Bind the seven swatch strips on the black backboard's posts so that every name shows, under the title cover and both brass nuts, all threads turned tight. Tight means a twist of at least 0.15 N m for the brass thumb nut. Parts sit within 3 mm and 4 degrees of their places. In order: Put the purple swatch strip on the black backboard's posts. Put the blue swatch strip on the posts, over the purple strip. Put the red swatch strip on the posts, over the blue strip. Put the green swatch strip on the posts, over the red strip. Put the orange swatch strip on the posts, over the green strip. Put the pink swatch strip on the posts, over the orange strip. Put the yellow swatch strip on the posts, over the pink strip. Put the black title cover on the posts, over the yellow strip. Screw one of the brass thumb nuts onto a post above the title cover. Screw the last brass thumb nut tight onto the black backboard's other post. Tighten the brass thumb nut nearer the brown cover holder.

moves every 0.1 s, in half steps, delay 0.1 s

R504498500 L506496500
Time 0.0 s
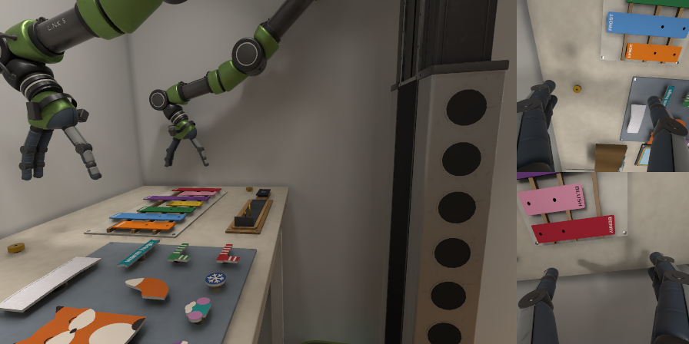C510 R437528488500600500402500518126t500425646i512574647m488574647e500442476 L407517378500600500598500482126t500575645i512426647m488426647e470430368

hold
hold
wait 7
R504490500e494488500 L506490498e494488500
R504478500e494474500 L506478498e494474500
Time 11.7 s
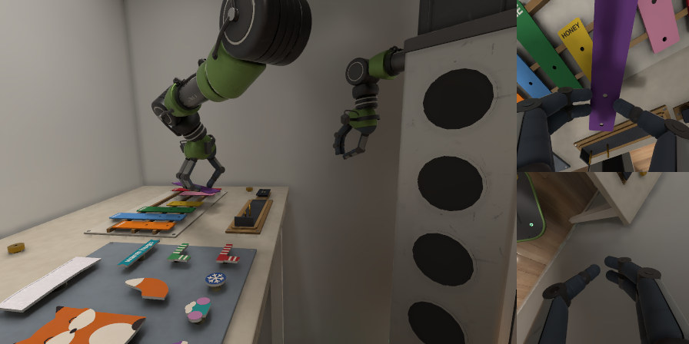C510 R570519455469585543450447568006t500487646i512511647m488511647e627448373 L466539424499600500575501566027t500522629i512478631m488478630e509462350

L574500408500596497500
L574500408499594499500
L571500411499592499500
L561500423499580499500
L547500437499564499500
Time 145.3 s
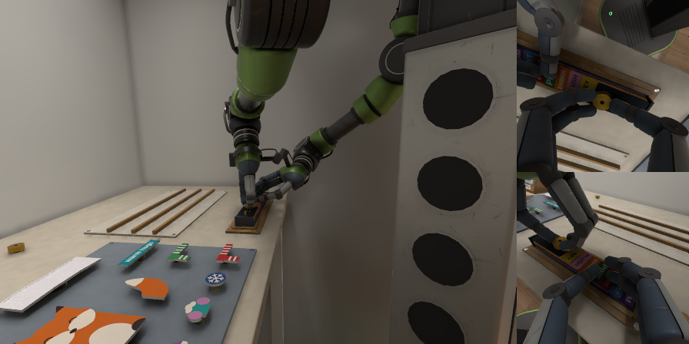C510 R504544425415542468458484589007t500487646i512511647m488511646e595462418 L498545402500600507512507401015t500517628i512484631m488485630e512461336

L501500499500584500500
L501500499500594500500
L501500499500598500500
L501500499501600501500
L501500499501600501500
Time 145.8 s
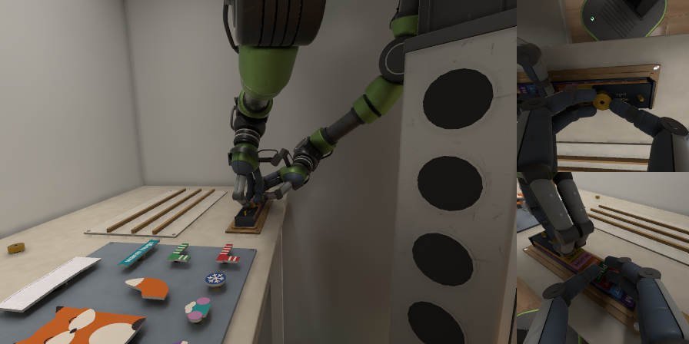C510 R504544425415542468458484589007t500487646i512511647m488511646e595462418 L498545402504600507462508408015t500517628i512484631m488485630e511461334

L501500499501596501500
L501500499499582501500
L501500499499566501500
L500500497500548500500
L500500497501534501500
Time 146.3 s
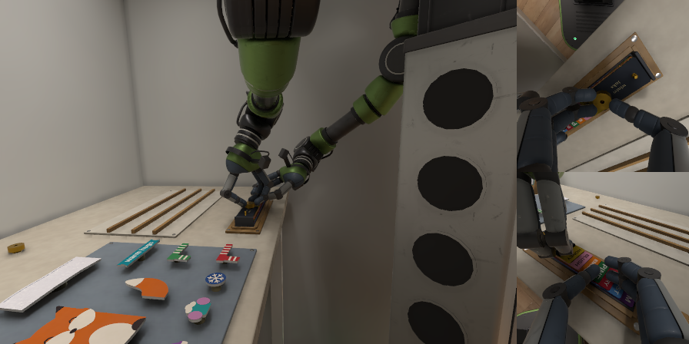C510 R504544425415542468458484589007t500487646i512511647m488511646e595462418 L498545403507600503416507446015t500516628i512483631m488486630e510460329

L501500496501522501500t500490496i500514491
L501500496501516501500
hold
L501500496501508499500
hold
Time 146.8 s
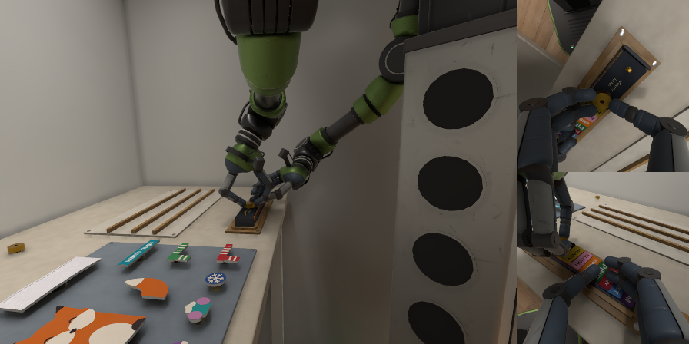C510 R504544425415542468458484589007t500487646i512511647m488511646e595462418 L498545403506600503408507462015t500516628i512483631m488486630e509459327

Rm500501501
hold
hold
L501500496500516500500
L500500497500534500500
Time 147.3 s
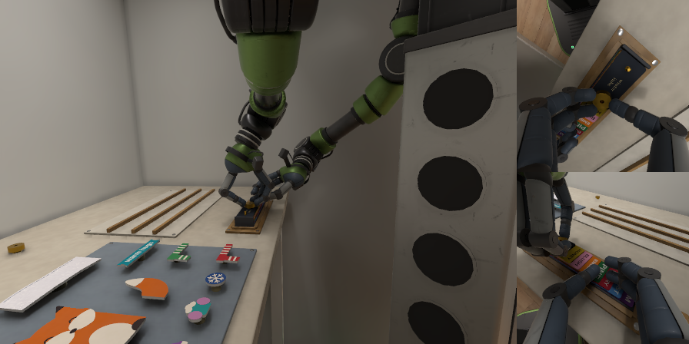C510 R504544425415542468458484589006t500487646i512511647m488511647e595462418 L498545403507600503407507463015t500516628i512483631m488486630e509459326

L500500497500546500500
L500500497500552500500t500491497i500515490
L501500499500554500500
L500500497500554500500
L500502497501554499500
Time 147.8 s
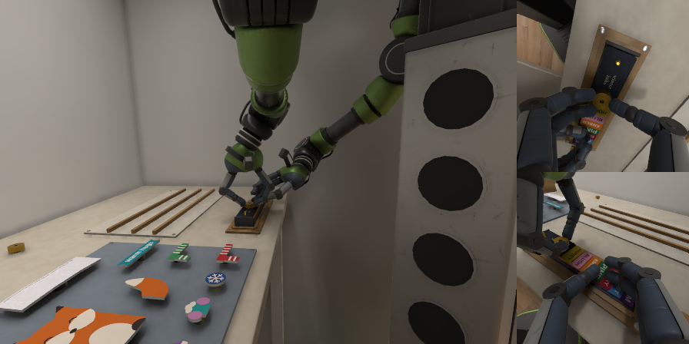C510 R504544425415542468458484589007t500487646i512511647m488511647e595462418 L498545403507600500400507494015t500516629i512483631m488486630e509459323

L500502497501552499500
L500500497501544499500
L501500496501536501500
L500500494500526500500
L500502494500520500500t500490496i500517489
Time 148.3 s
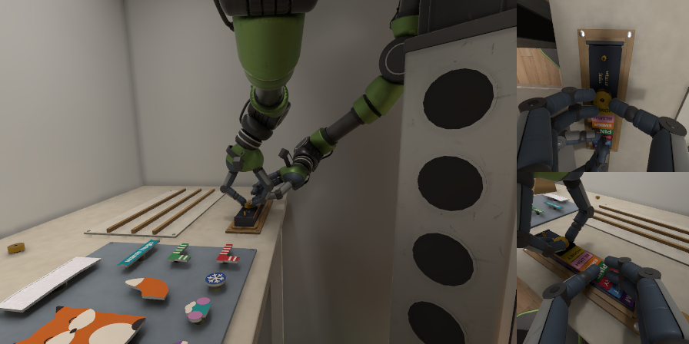C510 R504544425415541468458484589006t500487646i512511647m488511647e595462418 L498545403507600498403507524013t500516629i512482631m488489629e509457320

L498502493501514499500
L498502493501510499500
Rm500502500 L498502493501508499500i500518489m500505497
L498502493500506500500
hold
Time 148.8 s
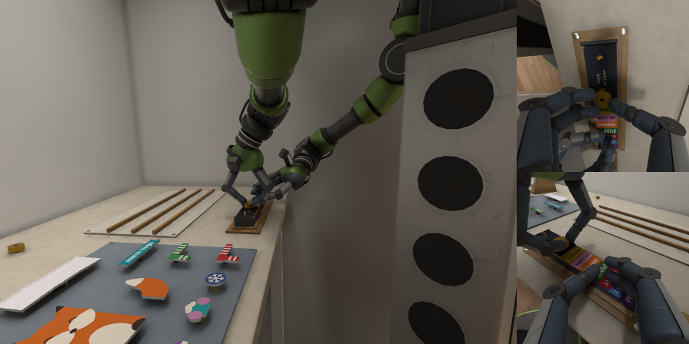C510 R504544425415541468458484589007t500487646i512511647m488512647e595462418 L498545403507600498406507533012t500515629i512482631m488490628e509457318

hold
L499500499500500500500
Rm500500501
Li500518488m500504498
Rm500499501
L500500500500500500500
hold
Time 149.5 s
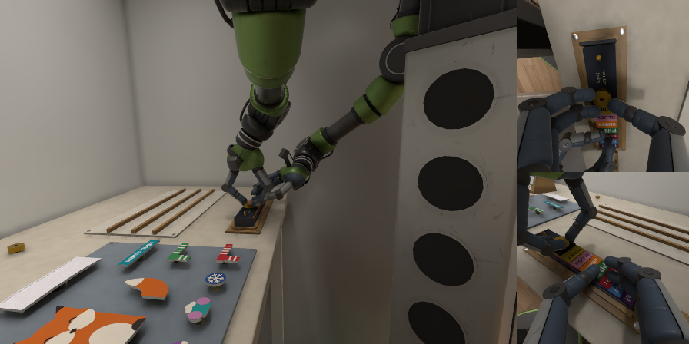C510 R504544425415542468458484589007t500487646i512511647m488513647e595462418 L498545403506600498406507534012t500515629i512482631m488490629e509457318

Rm500499500
hold
Rm500498500 L500500500500500500500i500519487m500503499
hold
hold
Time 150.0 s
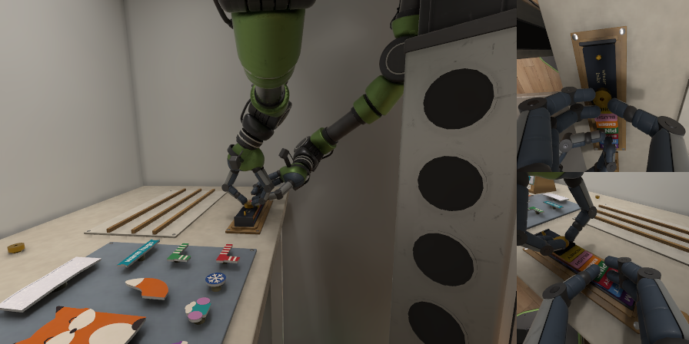C510 R504544425415542468458484589007t500487646i512511647m488512647e595462418 L498545404505600498406506534011t500515629i512482631m488491629e509457318

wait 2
L499502499t500496498i500511493m500501499
L498504496501500496500t500500501i500501499m500499500
Rm500497499 L498504493t500502501i500499500m500498500
Lt500504501i500498500m500497500
Lt500505500i500497500m500496500
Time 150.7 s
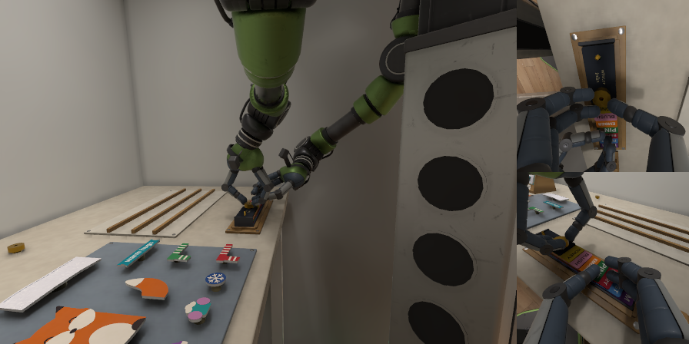C510 R504544425415542468459484589007t500487646i512511647m488512647e595462418 L498544404506600498406507535013t500515629i512480631m488490629e509457318

Lt500508501i500493500m500489501
Lt500509500i500491499m500485501
Li500494499m500482502
Lt500504500i500500499m500491501
Li500502500m500498501
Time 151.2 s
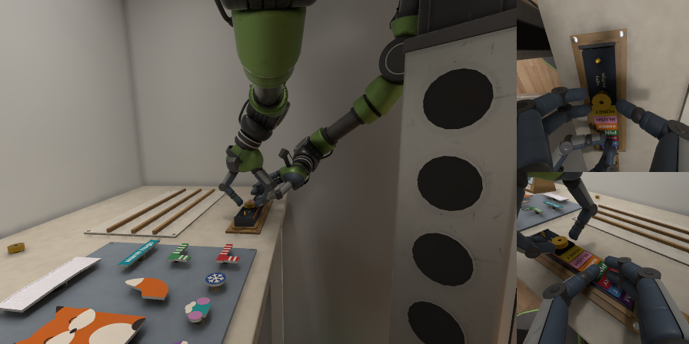C510 R504545425415542468459483589007t500487646i512511647m488512646e595462418 L498545403507600498406507534035t500525629i512472630m488474630e509457318

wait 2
Li500501500m500501500
hold
L500490500
Rm500497500 L499472499503498500500
L488460495504480501500
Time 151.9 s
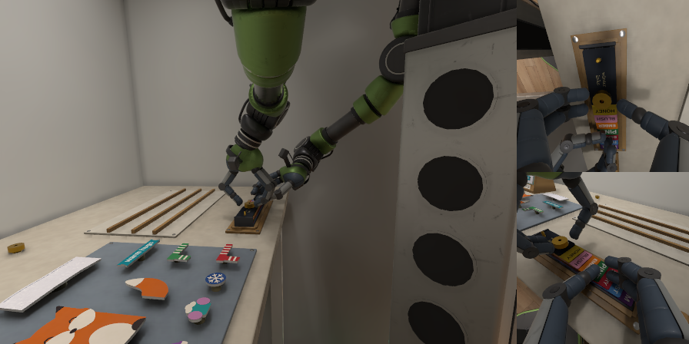C510 R504545425415542468459484589007t500487646i512511647m488512646e595462418 L498544403507600498406507534035t500526629i512475630m488474630e509456317

L470460488504446501500
L451472482506412500500
L437484477506386500500
L430492476506370500500
L425498475506364500500
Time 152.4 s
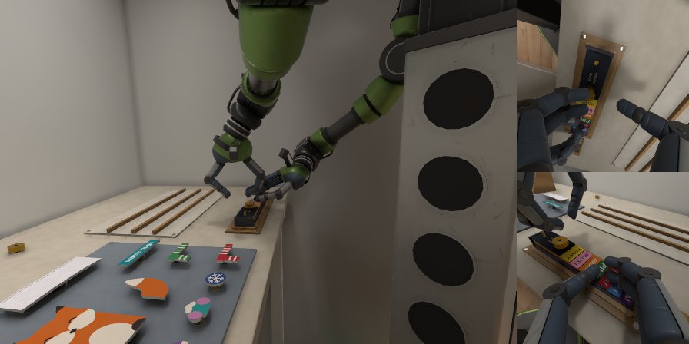C510 R504544425415542468459483589007t500487646i512511647m488512647e595462418 L489538400506600506403507478035t500526629i512475630m488474630e514457318

L423500475506360500500
L421500473507360498500
L421500473506360497500
L421500473508360497500
L420500472508360497500
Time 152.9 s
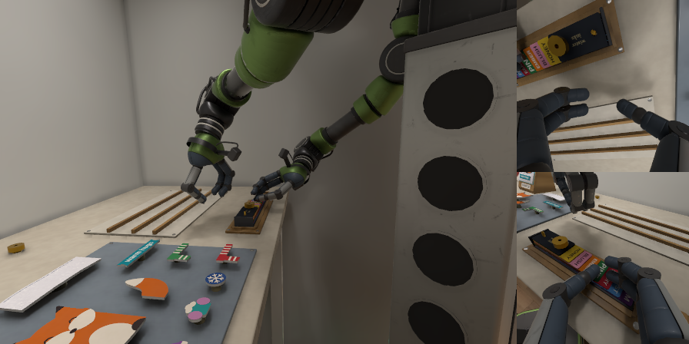C510 R504544425415542468459483589007t500487646i512511647m488511647e595462418 L475538396499599514454512412035t500526629i512475630m488474630e519459327

L418500471508362497500
Rm500497499 L418500471508362497500
L418500471510362495500
L417500472511362494500
L415498471511360494500
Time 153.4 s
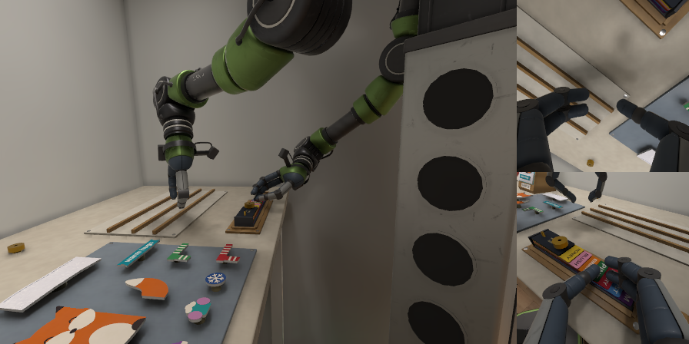C510 R504544425415542468459483589007t500487646i512511647m488511646e595462418 L456539390487598514554519418035t500526629i512475630m488474630e518462342

L414498472510360493500
L413498471509360490500
L413500471509362487500
L411500470509362487500
L411500470508362488500
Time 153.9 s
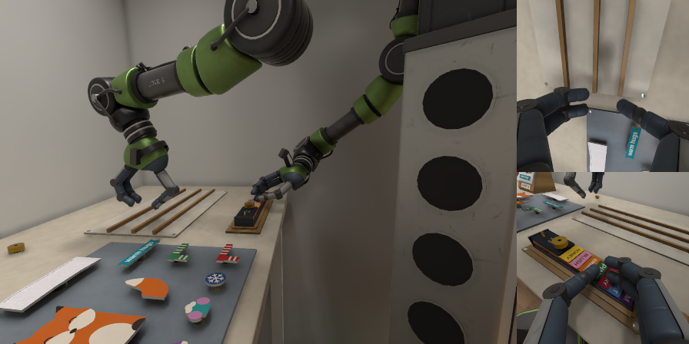C510 R504544425415542468459483589007t500487646i512511647m488511646e595462418 L440539385484598507598517490035t500526629i512475630m488474630e511462349

L411498470508360488500
L410498468508360488500
L408498470508360488500
L405498467507360490500
Rm500498500 L400498467507360493500
